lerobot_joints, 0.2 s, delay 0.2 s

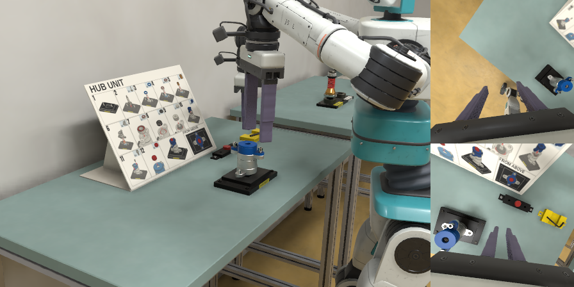R joints 109 16 -108 95 -75 84 -101, 436 -69 125, -1 -15 -99, -8 -99 15, 22. L joints 122 80 -96 119 108 -109 -108, 337 369 238, 0 0 -100, 50 -86 1, 80. Torso joints 382. Base. Camera 182 1353 531, 23 -92 -31, -97 -25 2
{"right_j1.pos": 108.7, "right_j2.pos": 15.7, "right_j3.pos": -108.4, "right_j4.pos": 94.9, "right_j5.pos": -74.7, "right_j6.pos": 84.3, "right_j7.pos": -101.0, "right_grip.pos": 17, "left_j1.pos": 121.8, "left_j2.pos": 80.0, "left_j3.pos": -96.1, "left_j4.pos": 119.1, "left_j5.pos": 107.7, "left_j6.pos": -108.8, "left_j7.pos": -108.0, "left_grip.pos": 63, "t1.pos": 382.1, "forward.pos": 0.0, "left.pos": 0.0, "turn_left.pos": 0.0}

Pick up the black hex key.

{"right_j1.pos": 112.1, "right_j2.pos": 30.3, "right_j3.pos": -116.8, "right_j4.pos": 113.1, "right_j5.pos": -89.0, "right_j6.pos": 84.1, "right_j7.pos": -125.2, "right_grip.pos": 17, "left_j1.pos": 121.8, "left_j2.pos": 79.9, "left_j3.pos": -96.2, "left_j4.pos": 119.2, "left_j5.pos": 107.7, "left_j6.pos": -108.7, "left_j7.pos": -107.9, "left_grip.pos": 63, "t1.pos": 382.4, "forward.pos": -0.1, "left.pos": 0.0, "turn_left.pos": 0.0}
